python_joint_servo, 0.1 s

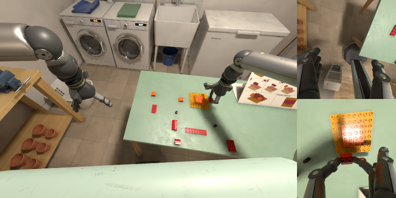R joints 85 57 -107 81 -69 1 125, 538 -435 893, 0 1 -100, 98 -19 0, 25, tips 0 -22 144, 23 87 141, 0 20 146, -23 79 145. L joints 122 50 -122 129 -72 12 -105, 422 242 1059, 0 0 -100, 0 -100 0, 126, tips 0 76 145, 23 -74 147, 0 -74 147, -23 -74 147. Torso joints 817. Base. Camera 127 -3 1531, 56 -2 -83, -4 -100 0
right.servo_j([1.487, 1.003, -1.860, 1.413, -1.201, 0.015, 2.179])
right.gripper.move(0.025)
right.move_thumb(0.000, -0.022, 0.144)
right.move_index(0.023, 0.087, 0.141)
right.move_middle(0.000, 0.020, 0.146)
right.move_ring(-0.023, 0.079, 0.145)
left.servo_j([2.133, 0.866, -2.135, 2.245, -1.259, 0.202, -1.833])
left.gripper.move(0.126)
left.move_thumb(0.000, 0.076, 0.145)
left.move_index(0.023, -0.074, 0.147)
left.move_middle(0.000, -0.074, 0.147)
left.move_ring(-0.023, -0.074, 0.147)
torso.move(0.817)
base.move(0.000, 0.000, 0.000)

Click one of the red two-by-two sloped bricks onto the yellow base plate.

right.servo_j([1.509, 0.966, -1.913, 1.388, -1.167, 0.036, 2.195])
right.gripper.move(0.010)
right.move_thumb(0.000, 0.002, 0.133)
right.move_index(0.023, 0.089, 0.139)
right.move_middle(0.000, -0.015, 0.127)
right.move_ring(-0.023, 0.078, 0.145)
left.servo_j([2.144, 0.869, -2.130, 2.249, -1.265, 0.213, -1.830])
torso.move(0.812)
